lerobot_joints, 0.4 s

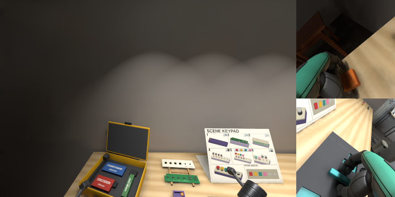R joints -37 46 22 120 15 -99 111, 235 -524 835, 0 0 -100, -26 -97 0, 33, tips 15 22 124, 24 71 125, 6 70 126, -10 40 66, -22 39 60. L joints 75 49 -110 114 42 -97 147, 390 249 826, 1 2 -100, -33 -94 -2, 45, tips 15 -5 125, 15 -87 126, 6 -43 74, -10 -40 66, -22 -40 60. Torso joints 320. Base. Camera 116 -24 1424, 93 -25 -28, -25 -97 1
{"right_j1.pos": -37.2, "right_j2.pos": 46.4, "right_j3.pos": 21.8, "right_j4.pos": 119.6, "right_j5.pos": 14.6, "right_j6.pos": -99.4, "right_j7.pos": 111.3, "right_grip.pos": 34, "right_thumb_x.pos": 14.7, "right_thumb_y.pos": 22.3, "right_thumb_z.pos": 124.1, "right_index_x.pos": 23.9, "right_index_y.pos": 70.5, "right_index_z.pos": 125.4, "right_middle_x.pos": 6.4, "right_middle_y.pos": 69.5, "right_middle_z.pos": 125.7, "right_ring_x.pos": -10.0, "right_ring_y.pos": 39.8, "right_ring_z.pos": 65.6, "right_little_x.pos": -21.7, "right_little_y.pos": 38.6, "right_little_z.pos": 59.8, "left_j1.pos": 75.3, "left_j2.pos": 49.1, "left_j3.pos": -110.0, "left_j4.pos": 113.6, "left_j5.pos": 41.7, "left_j6.pos": -96.8, "left_j7.pos": 147.0, "left_grip.pos": 47, "left_thumb_x.pos": 15.0, "left_thumb_y.pos": -5.2, "left_thumb_z.pos": 124.7, "left_index_x.pos": 15.2, "left_index_y.pos": -86.8, "left_index_z.pos": 125.5, "left_middle_x.pos": 6.0, "left_middle_y.pos": -43.4, "left_middle_z.pos": 74.2, "left_ring_x.pos": -9.8, "left_ring_y.pos": -39.9, "left_ring_z.pos": 66.0, "left_little_x.pos": -21.8, "left_little_y.pos": -39.6, "left_little_z.pos": 59.6, "t1.pos": 320.3, "forward.pos": 0.0, "left.pos": 0.0, "turn_left.pos": 0.0}

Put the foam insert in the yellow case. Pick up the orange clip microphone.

{"right_j1.pos": -36.6, "right_j2.pos": 46.2, "right_j3.pos": 20.7, "right_j4.pos": 118.5, "right_j5.pos": 14.0, "right_j6.pos": -98.5, "right_j7.pos": 111.7, "right_grip.pos": 19, "right_thumb_x.pos": 14.9, "right_thumb_y.pos": 28.5, "right_thumb_z.pos": 124.2, "right_index_x.pos": 23.9, "right_index_y.pos": 62.1, "right_index_z.pos": 125.4, "right_middle_x.pos": 6.3, "right_middle_y.pos": 59.8, "right_middle_z.pos": 125.1, "right_ring_x.pos": -10.1, "right_ring_y.pos": 39.9, "right_ring_z.pos": 65.8, "right_little_x.pos": -21.4, "right_little_y.pos": 38.6, "right_little_z.pos": 59.8, "left_j1.pos": 74.6, "left_j2.pos": 48.6, "left_j3.pos": -110.0, "left_j4.pos": 112.8, "left_j5.pos": 41.5, "left_j6.pos": -96.6, "left_j7.pos": 147.5, "left_grip.pos": 38, "left_thumb_x.pos": 15.0, "left_thumb_y.pos": -9.2, "left_thumb_z.pos": 124.7, "left_index_x.pos": 15.2, "left_index_y.pos": -79.0, "left_index_z.pos": 125.5, "left_middle_x.pos": 6.0, "left_middle_y.pos": -43.3, "left_middle_z.pos": 74.2, "left_ring_x.pos": -9.9, "left_ring_y.pos": -40.2, "left_ring_z.pos": 65.7, "left_little_x.pos": -21.7, "left_little_y.pos": -39.6, "left_little_z.pos": 59.6, "t1.pos": 320.3, "forward.pos": 0.0, "left.pos": 0.0, "turn_left.pos": 0.0}
